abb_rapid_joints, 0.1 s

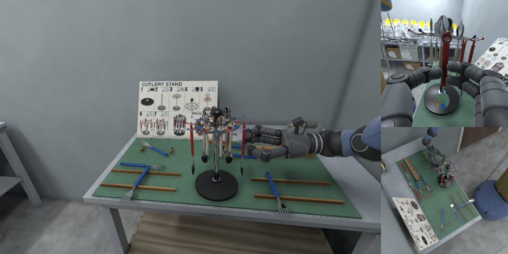R joints 57 67 -110 81 20 73 148, 607 -392 183, -1 100 -5, 100 1 1, 6, tips 0 -15 159, 15 14 160, -15 14 160. Torso joints 895. Base. Camera 76 -320 504, 88 16 -44, 15 -99 -5
MoveAbsJ [56.9,66.6,-110.4,81.3,20.5,73.4,147.5], vmax, fine, tool0;
g_MoveTo 5.8;
Set_thumb [0.0,-14.5,158.5];
Set_index [15.2,13.8,160.4];
Set_middle [-15.2,13.7,160.3];
Set_torso [894.5];
Set_base [0.0,0.0,0.0];

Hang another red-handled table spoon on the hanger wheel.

MoveAbsJ [56.5,66.7,-110.0,81.5,20.7,73.0,147.7], vmax, fine, tool0;
g_MoveTo 0.0;
Set_thumb [0.0,-10.6,156.0];
Set_index [15.2,11.4,159.1];
Set_middle [-15.2,9.8,158.4];
Set_base [0.1,0.0,0.0];
